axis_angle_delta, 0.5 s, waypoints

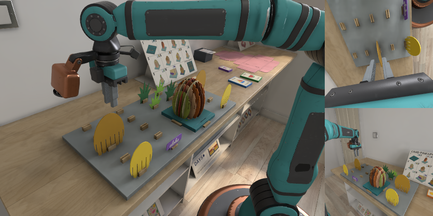R 428 478 205, 0 -1 -100, -95 -31 0, 20. Camera -91 628 520, 71 -46 -53, -51 -86 6

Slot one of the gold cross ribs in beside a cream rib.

position: -0.4 1.5 -1.9; rotation: 0.97 0.24 0.06 0.4
